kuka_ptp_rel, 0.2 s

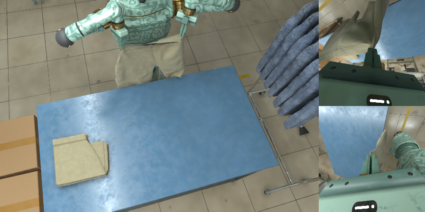R joints 127 45 -65 132 -114 139 110, 319 -176 404, 29 0 -96, -90 -33 -27, 3. L joints 130 58 -66 136 158 -113 87, 316 173 408, 33 -26 -91, 60 80 -1, 3. Torso joints 296. Base. Camera 1187 -271 1497, -39 16 -91, 27 96 6

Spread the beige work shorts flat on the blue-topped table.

R: PTP_REL {A1 -4.17, A2 0.57, A3 0.14, A4 2.69, A5 -0.04, A6 -1.93, A7 2.71}
R: GRIP(3.1)
L: PTP_REL {A1 -1.90, A2 -0.78, A3 -2.48, A4 1.78, A5 -1.57, A6 0.41, A7 1.36}
L: GRIP(0.0)
